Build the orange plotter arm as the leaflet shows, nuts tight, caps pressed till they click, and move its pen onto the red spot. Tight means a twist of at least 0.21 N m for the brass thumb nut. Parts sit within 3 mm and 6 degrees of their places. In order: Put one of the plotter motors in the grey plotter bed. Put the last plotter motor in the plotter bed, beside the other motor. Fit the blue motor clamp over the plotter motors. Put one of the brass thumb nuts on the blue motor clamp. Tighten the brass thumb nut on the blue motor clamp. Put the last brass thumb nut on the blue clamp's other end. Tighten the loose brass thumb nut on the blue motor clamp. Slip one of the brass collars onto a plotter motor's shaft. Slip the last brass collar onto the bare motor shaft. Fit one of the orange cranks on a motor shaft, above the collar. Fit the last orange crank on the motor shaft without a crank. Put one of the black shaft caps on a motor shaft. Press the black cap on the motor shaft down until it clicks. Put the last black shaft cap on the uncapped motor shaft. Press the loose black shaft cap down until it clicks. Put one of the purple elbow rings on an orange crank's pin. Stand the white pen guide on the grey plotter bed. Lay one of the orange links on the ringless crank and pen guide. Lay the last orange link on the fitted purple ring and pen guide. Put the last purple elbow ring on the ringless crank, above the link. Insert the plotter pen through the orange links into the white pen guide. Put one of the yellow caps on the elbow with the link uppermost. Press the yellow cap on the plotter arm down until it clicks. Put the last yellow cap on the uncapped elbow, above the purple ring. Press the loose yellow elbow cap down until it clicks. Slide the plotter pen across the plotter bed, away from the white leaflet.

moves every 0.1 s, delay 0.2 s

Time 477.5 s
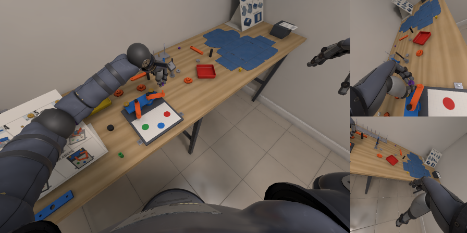C556 R607566327500600500487500599096t515488623i521606624m504606625r487607622l472604602e629518226 L484614372500600500464500407008t515468624i524444625m506444625r490457556l478458551e417584297

L500503500
L500506500
L499509499
L499510499
L500512499
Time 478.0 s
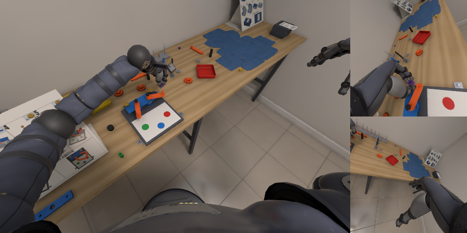C556 R607566327500600500487500599096t515488623i521606624m504606625r487607622l472604602e629518226 L484616372500600500464500407008t515468624i524444625m506444625r490457556l478458551e417585297

L500512500
L500510500
L500506500
L500504500
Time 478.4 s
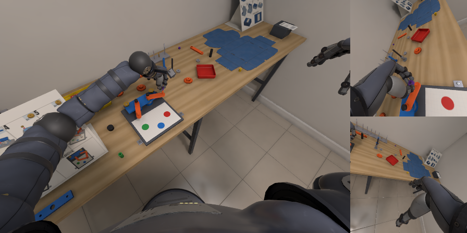C556 R607566327500600500487500599096t515488623i521606624m504606625r487607622l472604602e629518226 L484621372500600500464500407008t515468624i524444625m506444625r490457556l478458551e417587296

hold
L500501500
L499501500t500486495m500507497
hold
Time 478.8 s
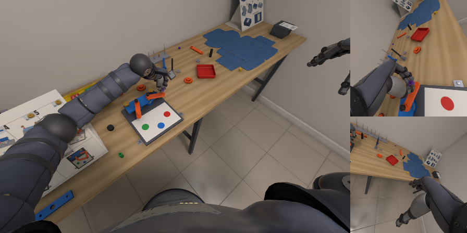C556 R607566327500600500487500599096t515488623i521606624m504606625r487607622l472604602e629518226 L484622372500600500464500407008t515468624i524444625m506444625r490457556l478458551e417588295

L498501499
L499501499
L500501500
L501501501
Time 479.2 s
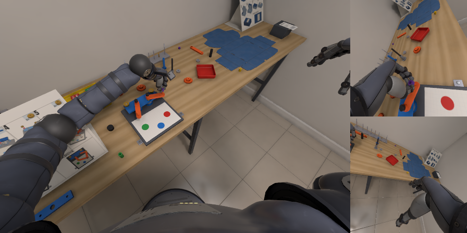C556 R607566327500600500487500599096t515488623i521606624m504606625r487607622l472604602e629518226 L484623372500600500464500407008t515467624i524444625m506444626r490457556l478458551e416588295

L501501501
hold
L499500499
L499501499
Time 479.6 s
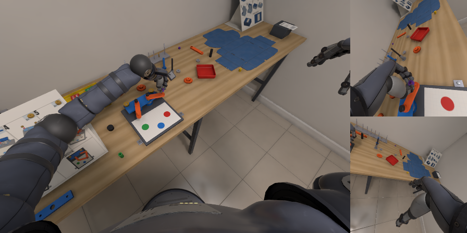C556 R607566327500600500487500599096t515488623i521606624m504606625r487607622l472604602e629518226 L484623372500600500464500407008t514467624i524444625m506444626r490457556l478458551e417588295

hold
hold
hold
L500503500
L500507500e499499500
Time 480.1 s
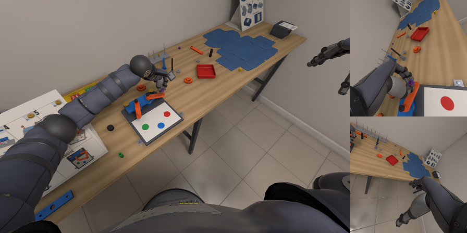C556 R607566327500600500487500599096t515488623i521606624m504606625r487607622l472604602e629518226 L484623372500600500464500407008t514467624i524444625m506444626r490457556l478458551e417588295

L500510500e498498500
L499511500e497498500
L500509499
L500505500
